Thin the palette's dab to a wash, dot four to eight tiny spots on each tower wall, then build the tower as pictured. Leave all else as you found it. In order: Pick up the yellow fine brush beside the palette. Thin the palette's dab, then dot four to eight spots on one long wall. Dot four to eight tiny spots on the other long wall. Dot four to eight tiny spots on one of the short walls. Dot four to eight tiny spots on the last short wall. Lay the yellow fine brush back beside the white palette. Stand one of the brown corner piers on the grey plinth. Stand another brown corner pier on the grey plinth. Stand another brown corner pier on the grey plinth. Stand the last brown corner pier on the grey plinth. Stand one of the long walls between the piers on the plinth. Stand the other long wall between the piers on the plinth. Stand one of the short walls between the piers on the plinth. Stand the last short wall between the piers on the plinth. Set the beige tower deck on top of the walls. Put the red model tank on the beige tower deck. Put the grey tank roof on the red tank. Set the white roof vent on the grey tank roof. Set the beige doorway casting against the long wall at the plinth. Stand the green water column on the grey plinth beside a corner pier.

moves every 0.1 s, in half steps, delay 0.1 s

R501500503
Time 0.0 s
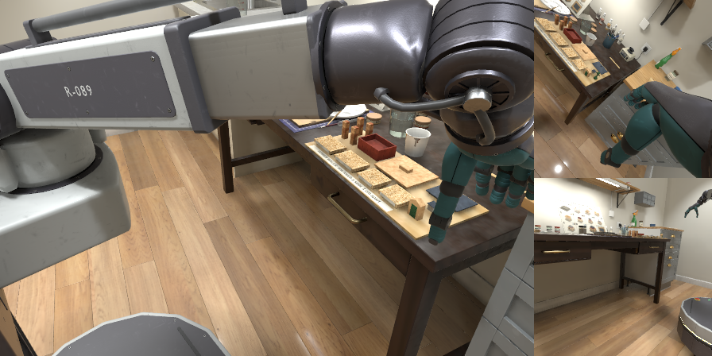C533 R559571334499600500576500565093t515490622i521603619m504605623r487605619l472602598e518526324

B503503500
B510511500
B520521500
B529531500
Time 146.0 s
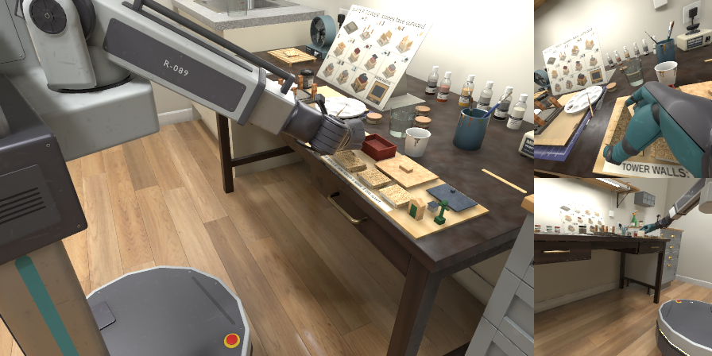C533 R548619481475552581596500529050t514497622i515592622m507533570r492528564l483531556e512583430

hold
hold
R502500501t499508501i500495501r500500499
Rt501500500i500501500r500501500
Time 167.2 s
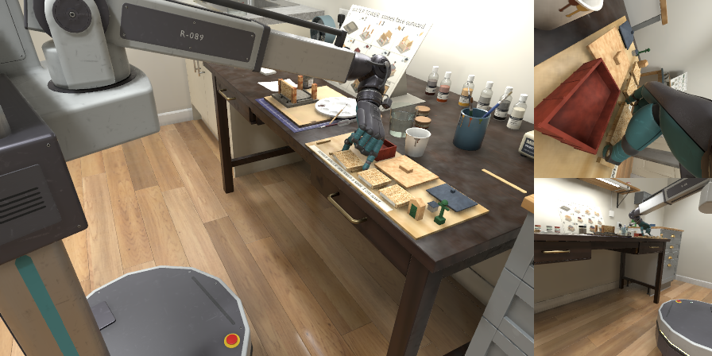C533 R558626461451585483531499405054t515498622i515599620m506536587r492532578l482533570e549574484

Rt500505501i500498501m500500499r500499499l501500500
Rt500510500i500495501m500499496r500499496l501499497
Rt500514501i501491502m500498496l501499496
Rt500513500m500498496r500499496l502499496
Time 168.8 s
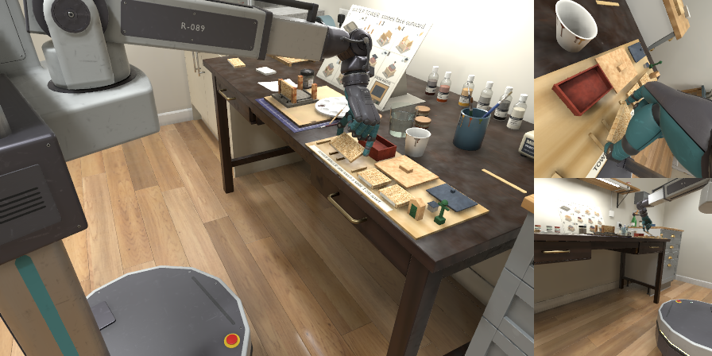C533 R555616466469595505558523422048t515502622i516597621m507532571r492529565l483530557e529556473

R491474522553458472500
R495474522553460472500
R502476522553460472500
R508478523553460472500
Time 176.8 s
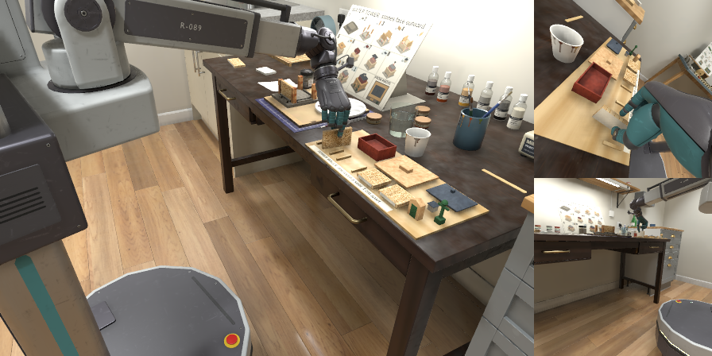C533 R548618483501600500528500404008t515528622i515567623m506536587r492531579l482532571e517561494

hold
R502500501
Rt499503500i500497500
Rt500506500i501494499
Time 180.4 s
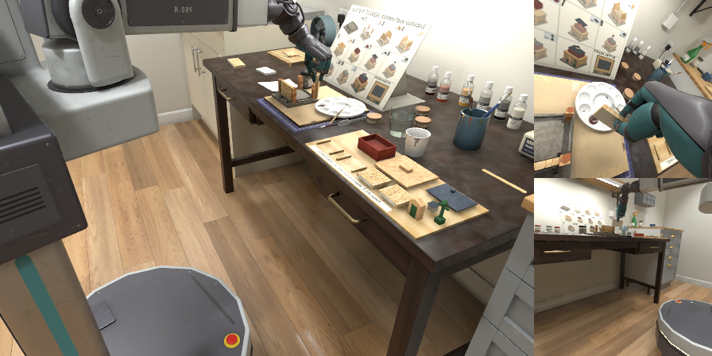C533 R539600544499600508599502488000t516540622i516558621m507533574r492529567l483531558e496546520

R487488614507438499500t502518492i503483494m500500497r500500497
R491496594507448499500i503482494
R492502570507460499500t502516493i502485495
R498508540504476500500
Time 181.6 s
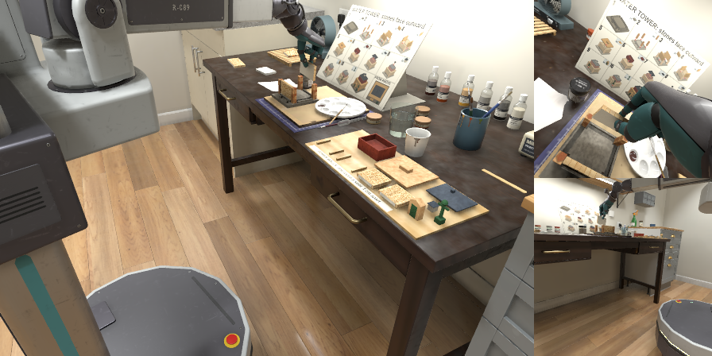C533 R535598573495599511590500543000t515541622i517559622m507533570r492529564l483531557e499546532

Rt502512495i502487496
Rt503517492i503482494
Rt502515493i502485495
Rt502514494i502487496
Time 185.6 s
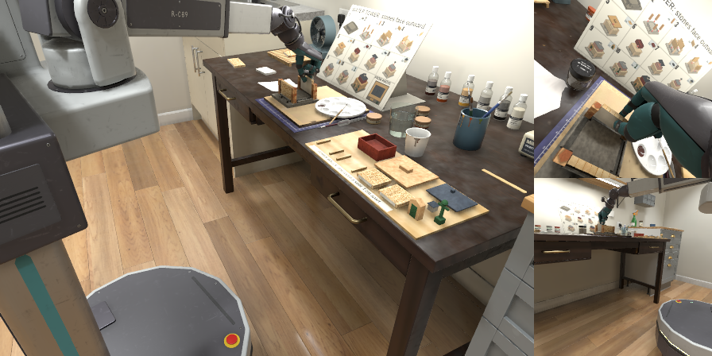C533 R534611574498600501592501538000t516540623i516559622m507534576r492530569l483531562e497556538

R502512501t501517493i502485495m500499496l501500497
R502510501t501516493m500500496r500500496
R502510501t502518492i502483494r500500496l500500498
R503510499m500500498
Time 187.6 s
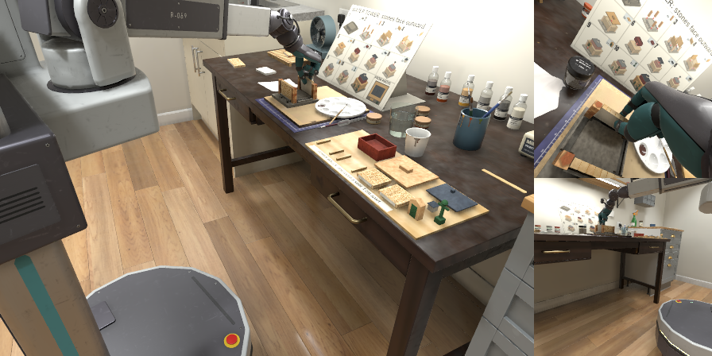C533 R534613574499600501593500536000t516541622i516558621m507532571r492529564l482531557e497558539

hold
hold
hold
R503506499
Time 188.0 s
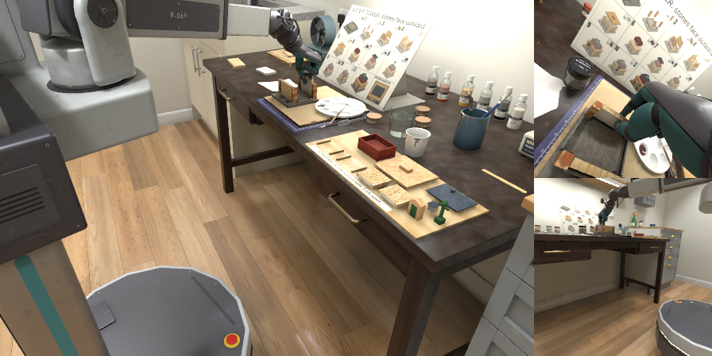C533 R534613574499600501593500536000t516541622i516558621m507532571r492529564l482531557e497558539

R503504499
R503502499
R503500499
hold
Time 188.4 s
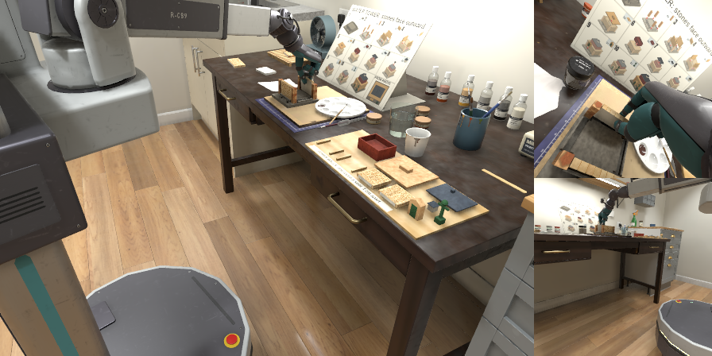C533 R534613574499600501593500536000t516540622i516558621m507532571r492529564l482531557e497558539

hold
R502500501
hold
hold
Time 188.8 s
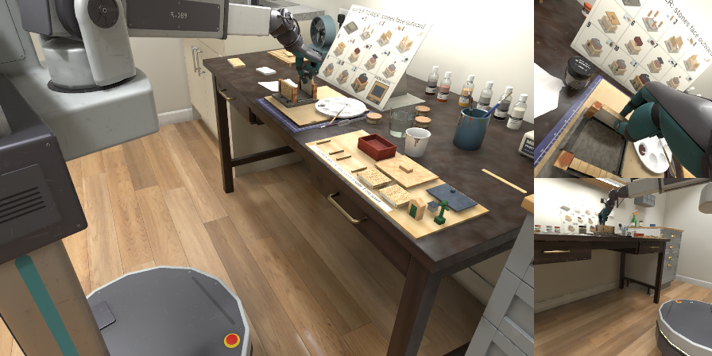C533 R534613574499600501593500536000t516541622i516558621m507532571r492529564l482531557e497558539

hold
R503500499500498504500t503518492i503484495m500500499
R504502500500496506500
R504504500501494509500
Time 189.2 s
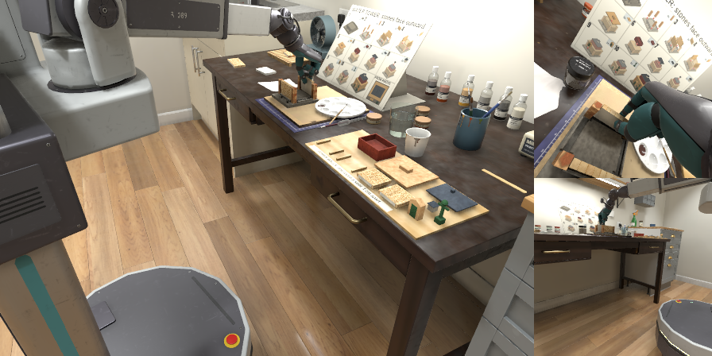C533 R534613574498600501593501536000t516541622i516559622m507532571r492529564l482531557e497558539

R504508502500494511500t502514494i501488496
R504512502t501511496i500491498r500500498
R503514499500498504500t501508497i500494498r500500499l501500500
R501514498m500500501l501500502
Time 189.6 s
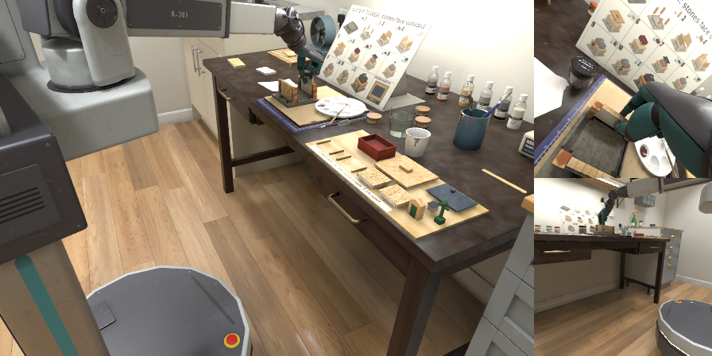C533 R535613574493600501592507540000t516540622i516559622m507533570r492529564l482531557e501557539

Rt501507498i500495499m500500503r499501501
R503508499t501506498i501497499m500500504r499501502l501501504
Rt501505498i500498499m500501505r499501504l501501505
Rm500501506r500500504l501501505
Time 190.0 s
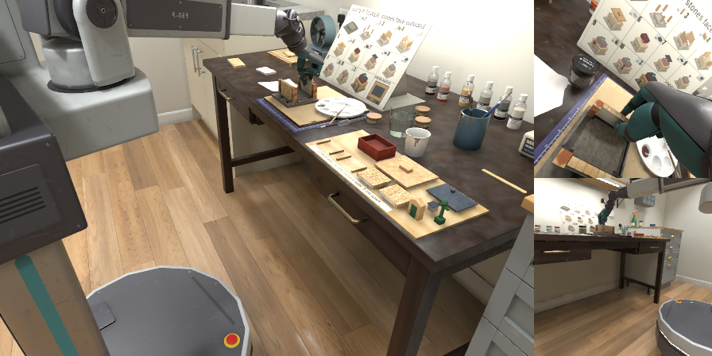C533 R535615574492600501591507540000t516540623i516559622m507533573r492529566l483531559e501558538

Rt501508497i501493498m500501505r500500503l501500505
Rt501514495i502486497m500500502r500500499l501500502
Rt501519492i503482494m500499498r500500496l501500498
Ri503482494m500499496r500499496l501500497
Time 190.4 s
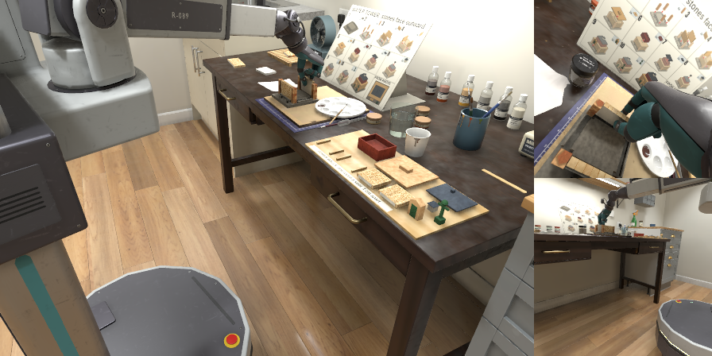C533 R535615574492600501591507540000t516540622i516559622m507534577r492530571l483531563e501558538

Rt502518492i503484495m500499496r500499496l501500497
Rt501516493i502487496m500499496r500500496l501500497
Rt501515494i502488496m500500496r500500496
Rt501511496i501491498r499500496
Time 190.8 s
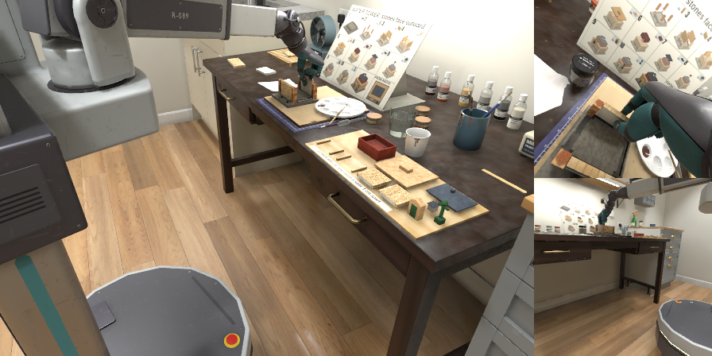C533 R535615574492600501591507540000t516540622i517558622m507533573r492529566l483531559e501558538

Rt500509497i501494499
Rt500510496i501491498r499500499
Ri501492498
Rt500508497i501495499m500500501l501500502
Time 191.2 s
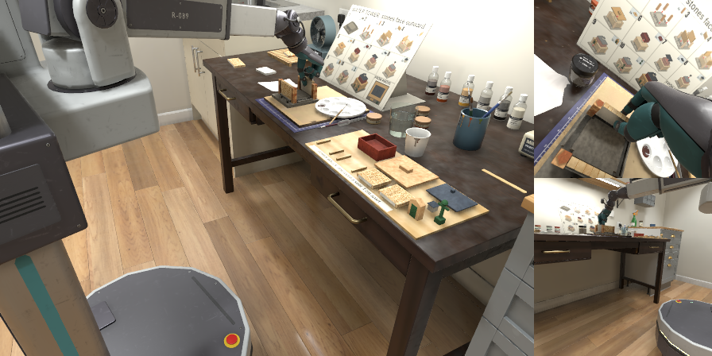C533 R535615574492600501591507540000t516540623i516559622m507533571r492529564l483531557e501558538

Rt500506498i500497499m500500503r500501501l501500503
R500498500t500505498i500498499m500500506r500501503l501500505
R500496500t500504499i500498500m500501507r500501505l500501506
R503494499m500501506r499500505l500501506
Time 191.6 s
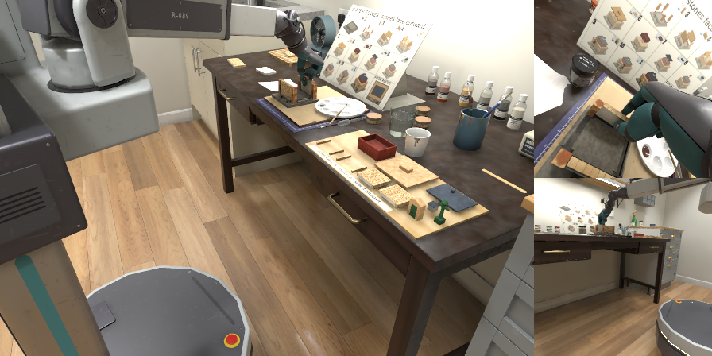C533 R535615574492600501591507540000t516540623i516559622m507533574r492530567l483531559e501558538

R503494499t500507498i501495499
Rm500500502r500500499l501500501
R500498500m500500501
Rt500506498i500496499
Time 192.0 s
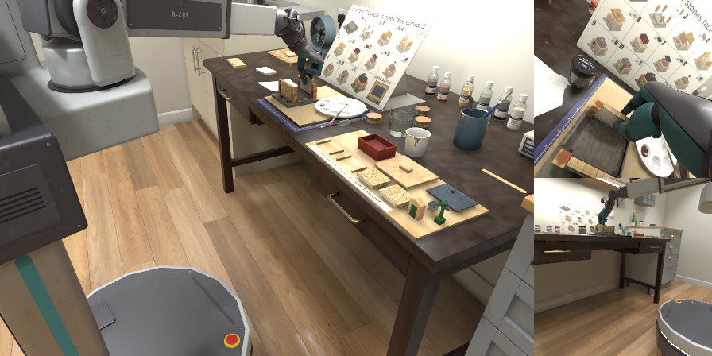C533 R535614574492600501591507540000t516540623i516559622m507534578r492530572l482531564e501557538

Rt500505498i500497499r500500499
Rm500500502r499500500l501500502
R503500499
Rt500509497i501492498
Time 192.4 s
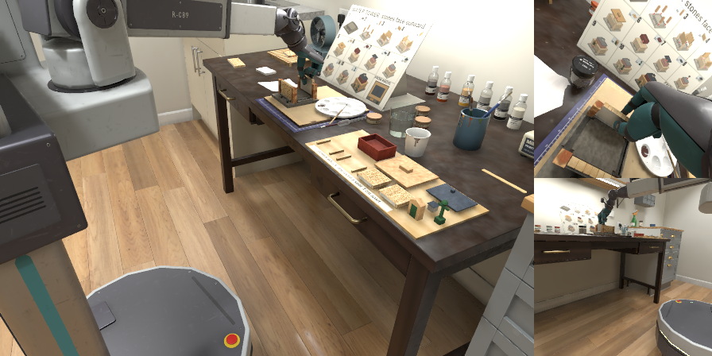C533 R534614574492600501591507540000t516540623i516560622m506534578r492530571l483531564e501557538

Rt500515494i502486496m501500500r500500497l501500499
Rt501519491i503481494m500499497r500499496l501500497
R501500498501500498500m500499496r500499496l501500497
R501504498502498496500m500499496r500499496l501500497
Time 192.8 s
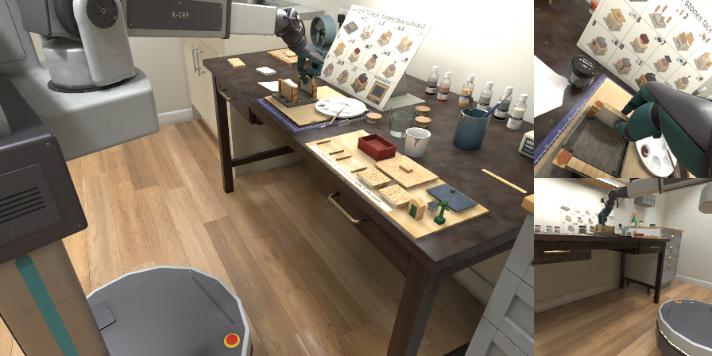C533 R535614574492600501591507540000t516541622i516559622m507534577r492530570l483531563e501557538

R501508498502498496500t501515494i502487496m500499496r500499496l501500497
R503512497502498496500t501512495i502491497m500499496r500500496l501500497
R503510499t501509497i501493498r500500496
R501510498t500507498i501494499m500500499r500501498l501501500
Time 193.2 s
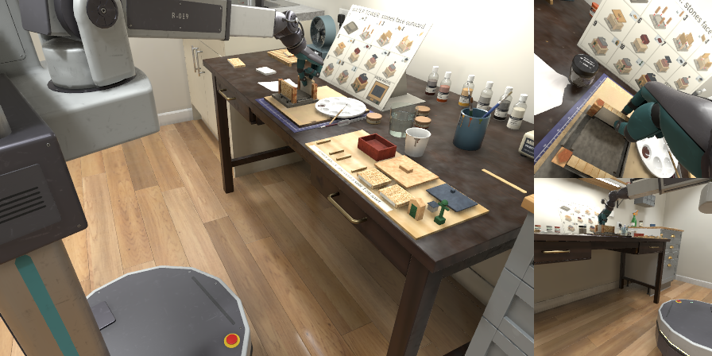C533 R535615574494600502591505541000t516540622i516559622m507533573r492529566l483530559e500559538

R501506498t501511496i502489497m500500501l501501502
R503504499t502517492i503482494l501500502
Rt501516493i502484495m500500499r499500498l501500500
Rt501514494i502487496
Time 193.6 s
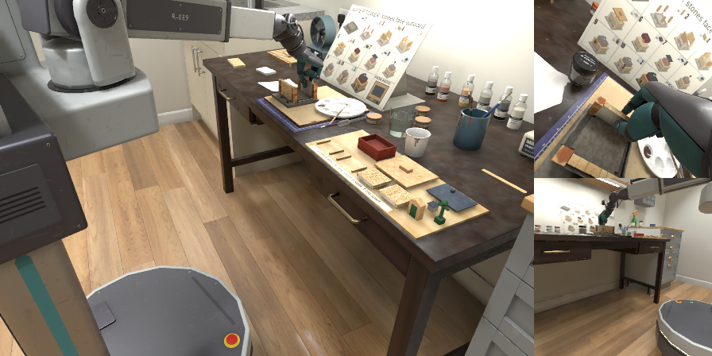C533 R535617574495600502591504541000t516541622i517559622m507533572r492529565l483531558e500560537

Rt501513495i502489497m500500498
Rt501512495i502490497r500500498
Rt500511496i501490497
Rt500509497i501492498
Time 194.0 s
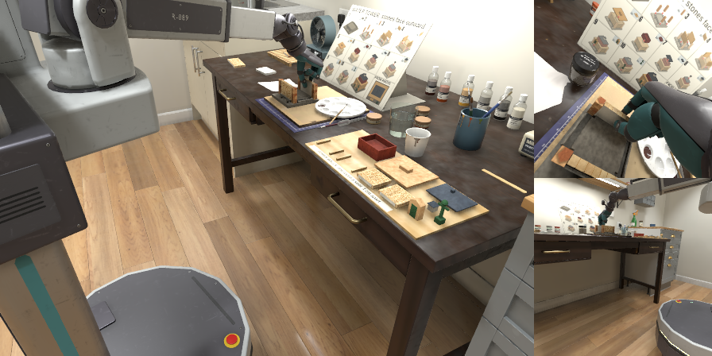C533 R535617574495600502591504541000t516541622i517559622m507533571r492529565l483531557e500560537

Rt500510496i501490497
Rt501516493i502484495
Rt501515494i502486496
Rt501513494i502488496
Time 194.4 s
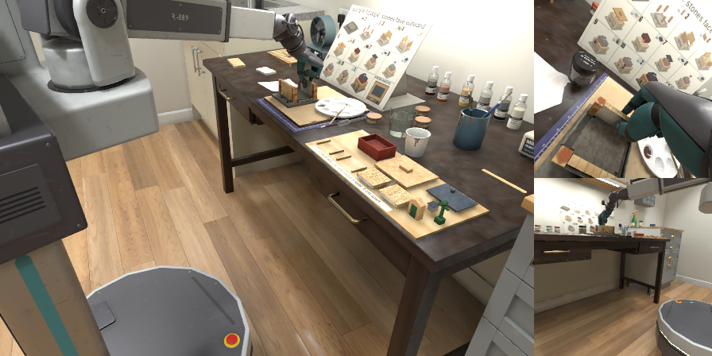C533 R535617574495600502591504541000t516541622i516559622m507533571r492529564l483531557e500560537

Rt501512495i502489497
Rt500509497i501492498
Rt501511496i502490497
Rt501505498i501495499r500500499
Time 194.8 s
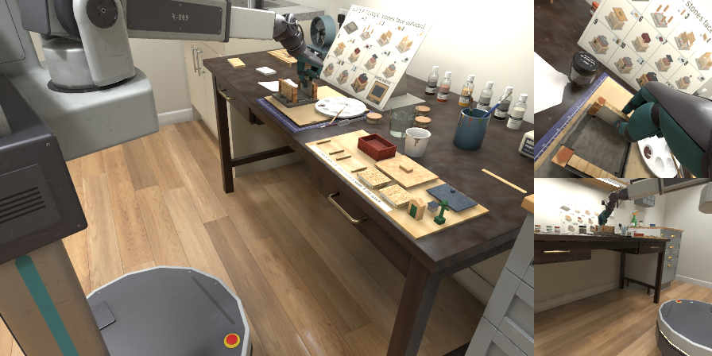C533 R535617574495600502591504541000t516541622i516559622m507533571r492529564l483531557e500560537

R503500499t500501500i500501500r500500501l500500501
Rt500500499r499500500l499500500
Rt500499500r500500499l501500500
Ri500501500r500500499l501500500
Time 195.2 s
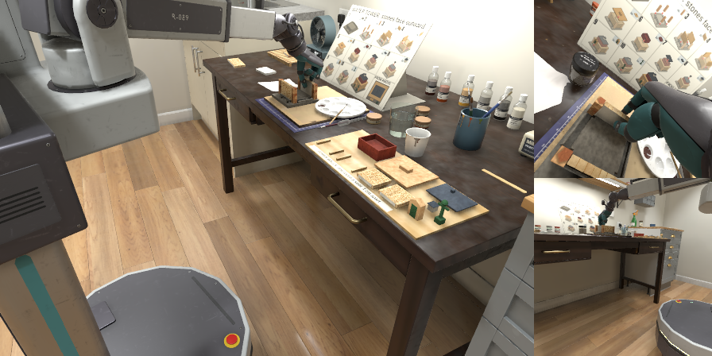C533 R535616574495600502591504541000t516539623i516561622m507533571r492529565l482531558e500560537

Rt500499500l501500500
R501496498t500495500i499505501m500500501r500500501l500500501
R502488496500502500500t500489499i499509501m500500503r500500505l500500502
R504476484497506501500t500487500i499511501m500502511r499501509l500501509
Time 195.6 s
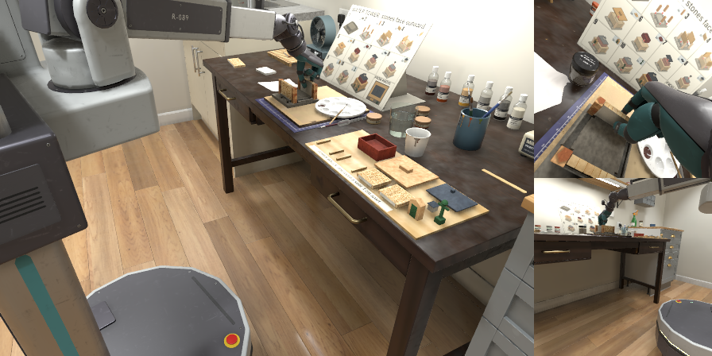C533 R535616574495600502591504541000t516537622i516562622m507533571r492529565l483531557e500560537

R509464467495510502500t499487499i499512500m500501507l500500506
R518458440492518503500t499488500i499512500m500500508r499502507l500501507
R524460412488528504500t500488500i500512500m500501506r500501503l500501502
R530472391485536505500t500488500i500511499r500501503l500501502
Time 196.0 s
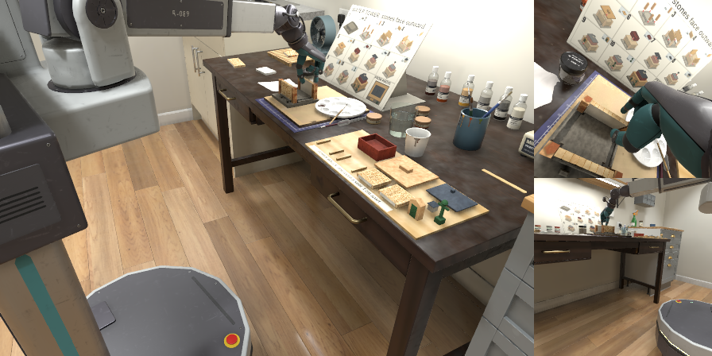C533 R536610567493600499594506534018t515522622i515576623m507534580r492530574l482531565e501554534

R532488377482540506500t500488500i500511499r500501502l500501505
R537502366481544505500m500501502
R536510361478544506500i500503500m500502502
R536514361478544506500
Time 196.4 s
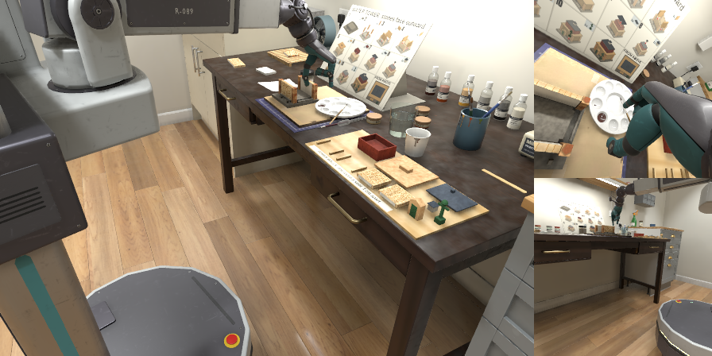C533 R543606542489599491599512506039t515508622i515590622m507535585r492532578l482532569e505550522

R536514361478546506500i500498500
R538514362480546507500
R539514360480544507500i500499500
R538516362478544506500
